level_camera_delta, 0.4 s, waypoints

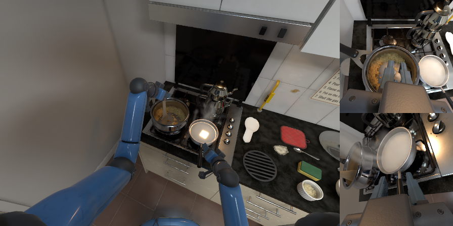R 197 710 356, -8 57 82, 76 56 -32, 42. L -19 545 587, 46 69 56, 77 0 -64, 14. Base. Head 0 50. Camera 911, 0 77 64, 100 0 0

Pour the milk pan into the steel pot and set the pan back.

R500500500 L562500480500500500487 B500500500 E501500
